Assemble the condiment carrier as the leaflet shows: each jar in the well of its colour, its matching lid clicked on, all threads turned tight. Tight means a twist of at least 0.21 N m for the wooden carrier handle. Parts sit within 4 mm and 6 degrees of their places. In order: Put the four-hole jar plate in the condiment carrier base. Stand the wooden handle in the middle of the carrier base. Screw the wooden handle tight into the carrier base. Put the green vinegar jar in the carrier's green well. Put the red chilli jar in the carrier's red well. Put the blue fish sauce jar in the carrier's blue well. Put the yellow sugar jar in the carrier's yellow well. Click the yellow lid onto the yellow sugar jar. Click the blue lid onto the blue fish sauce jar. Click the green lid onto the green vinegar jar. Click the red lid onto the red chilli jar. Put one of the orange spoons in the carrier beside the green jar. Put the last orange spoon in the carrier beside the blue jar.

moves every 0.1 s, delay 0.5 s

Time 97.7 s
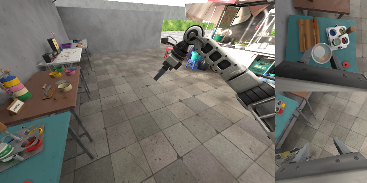C536 R528556361453586522545502589080e595546304 L314578269490589545597500523055e377559207

L500501501500500500500 B530501548
R498501502 L499501500 B537502559
B542502567
L499501500 B545503571
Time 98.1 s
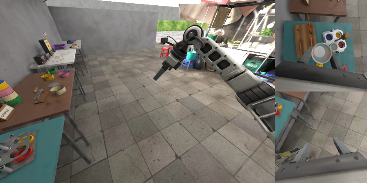C536 R528556362453586522545502589080e596546304 L313577268489589545597500523055e376559212

B545503572
R499500500 L500500499 B543503569
B539502563
B534502554
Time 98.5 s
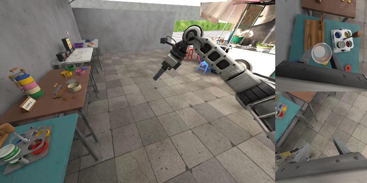C536 R527556362453586522545502589080e597546300 L313577268489588546597500523055e377559212

R502500499 B526501543
L500500501 B517501528
B507500513
R502499499 L501498501
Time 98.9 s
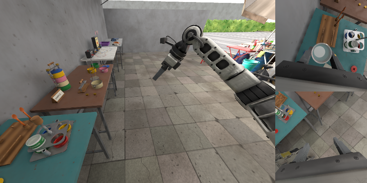C536 R527556362454586521545502589080e597546300 L313578267490588546597500523055e377559211

R502499499
hold
hold
hold
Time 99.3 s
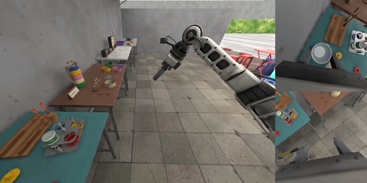C536 R527556361454586521545502589080e596546303 L313578268490589545597499523055e377559210

hold
L512502504
L525505510
L537507515500501500500
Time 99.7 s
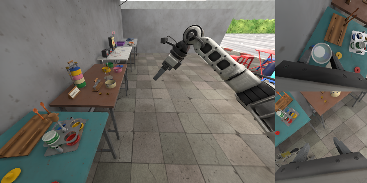C536 R528556362454586522545502589080e595546304 L313578268489588545597500523055e376559211

L544507518
L548508519
L550509520501501500500e513520493
L550509522e511516493
L550508522e510514498
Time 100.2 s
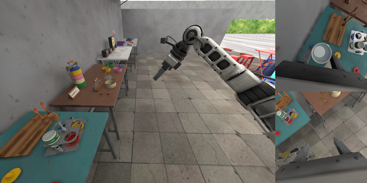C536 R528556362454586522545502589080e595546304 L318579270489588545597500523055e378563210

L550507522500501499500e509513503
L550507523
L549507523
L548507524501501499500
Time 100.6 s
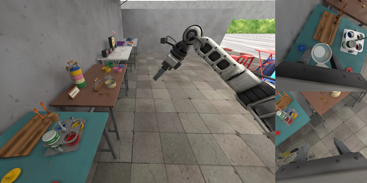C536 R528556362454586522545502589080e595546304 L338582278489588546597501522055e384573207

L548507524e504508514
L547508525500502500500e499501514
L546510526e496496514
L545513526
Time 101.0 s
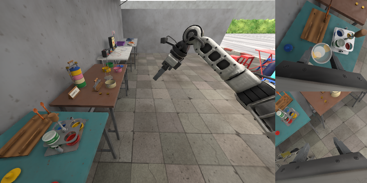C536 R528556362454586522545502589080e595546304 L360585287489588546598500522055e388579208

L543517527
L539522529500501499500
L531528528
L523532525500501500500
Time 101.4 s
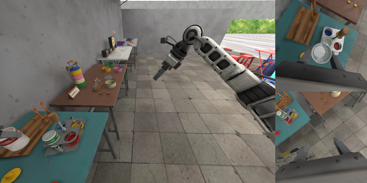C536 R528556362454586522545502589080e595546304 L381589298490588547598500520055e389581213

L513530519
L505523512
L501512506
L500504501
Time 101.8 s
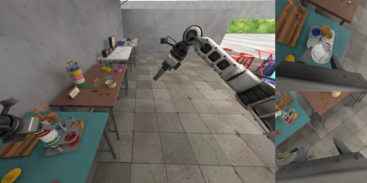C536 R528556362454586522545502589080e595546304 L399596309491588546598500519055e391583223

hold
hold
L500500500
hold
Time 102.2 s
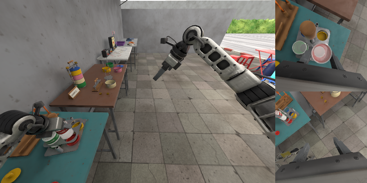C536 R528556362454586522545502589080e595546304 L406608318491588546598500519055e396588228

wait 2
L500506500
L500513500499500499500
L500517499e505506495
L500518499
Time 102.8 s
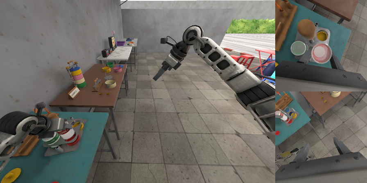C536 R528556362454586522545502589080e595546304 L406610318491588546598500519055e396588228

L500520500
L500522500
L500519500
L500515499
